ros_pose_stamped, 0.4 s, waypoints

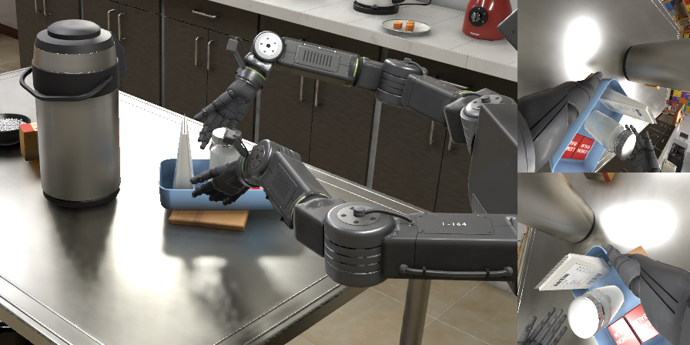R 552 -442 148, 19 90 -38, 54 -42 -73, 14, tips 47 87 62, 20 104 95, 3 123 92, -15 117 86, -34 103 72. L 556 -278 150, 14 -99 6, -51 -2 86, 15, tips 47 -87 62, 22 -119 83, 5 -111 101, -14 -114 89, -34 -103 71. Camera 601 1145 786, -7 -90 -42, -100 6 5
right_pose: {position: {x: 0.5521, y: -0.4420, z: 0.1480}, orientation: {x: -0.809, y: -0.185, z: -0.236, w: 0.505}}
right_gripper: {position: 0.0139}
right_thumb: {thumb_x: 0.0469, thumb_y: 0.0873, thumb_z: 0.0625}
right_index: {index_x: 0.0201, index_y: 0.1044, index_z: 0.0955}
right_middle: {middle_x: 0.0030, middle_y: 0.1232, middle_z: 0.0916}
right_ring: {ring_x: -0.0150, ring_y: 0.1169, ring_z: 0.0864}
right_little: {little_x: -0.0337, little_y: 0.1029, little_z: 0.0718}
left_pose: {position: {x: 0.5560, y: -0.2779, z: 0.1503}, orientation: {x: 0.673, y: -0.131, z: 0.241, w: 0.686}}
left_gripper: {position: 0.0151}
left_thumb: {thumb_x: 0.0472, thumb_y: -0.0873, thumb_z: 0.0623}
left_index: {index_x: 0.0224, index_y: -0.1192, index_z: 0.0833}
left_middle: {middle_x: 0.0045, middle_y: -0.1107, middle_z: 0.1013}
left_ring: {ring_x: -0.0136, ring_y: -0.1142, ring_z: 0.0893}
left_little: {little_x: -0.0338, little_y: -0.1032, little_z: 0.0714}

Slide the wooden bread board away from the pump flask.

right_pose: {position: {x: 0.5050, y: -0.4135, z: 0.2259}, orientation: {x: -0.811, y: -0.326, z: -0.253, w: 0.415}}
right_gripper: {position: 0.0235}
right_thumb: {thumb_x: 0.0468, thumb_y: 0.0874, thumb_z: 0.0625}
right_index: {index_x: 0.0219, index_y: 0.1186, index_z: 0.0834}
right_middle: {middle_x: 0.0040, middle_y: 0.1292, middle_z: 0.0856}
right_ring: {ring_x: -0.0150, ring_y: 0.1209, ring_z: 0.0824}
right_little: {little_x: -0.0338, little_y: 0.1030, little_z: 0.0717}
left_pose: {position: {x: 0.5602, y: -0.1765, z: 0.1954}, orientation: {x: 0.723, y: -0.117, z: 0.217, w: 0.646}}
left_gripper: {position: 0.0235}
left_thumb: {thumb_x: 0.0471, thumb_y: -0.0873, thumb_z: 0.0622}
left_index: {index_x: 0.0222, index_y: -0.1213, index_z: 0.0802}
left_middle: {middle_x: 0.0032, middle_y: -0.1284, middle_z: 0.0853}
left_ring: {ring_x: -0.0149, ring_y: -0.1216, ring_z: 0.0824}
left_little: {little_x: -0.0339, little_y: -0.1035, little_z: 0.0716}
